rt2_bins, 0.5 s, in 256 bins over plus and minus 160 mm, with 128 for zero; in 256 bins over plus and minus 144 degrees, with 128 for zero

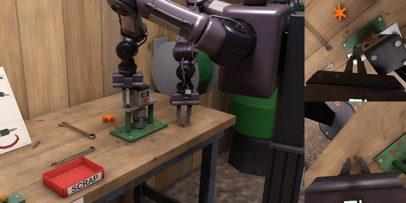R 308 -81 30, 0 0 -100, 83 56 0, 28. L 466 99 130, 0 0 -100, -83 -55 0, 12. Base. Camera -168 1164 578, 42 -84 -33, -89 -45 1

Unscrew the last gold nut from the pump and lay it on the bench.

0 128 127 172 128 128 128 191 128 128 128 128 128 182 255 128 128 128
